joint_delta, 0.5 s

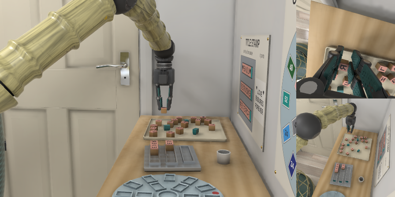R joints 128 -5 43 72 -33 -67 -7, 819 158 871, 1 -1 -100, 81 -59 1, 21. Torso joints 418. Camera 148 -1005 1150, 45 87 -18, 89 -46 -1

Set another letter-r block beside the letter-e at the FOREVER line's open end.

R618541406672590588847496 T501
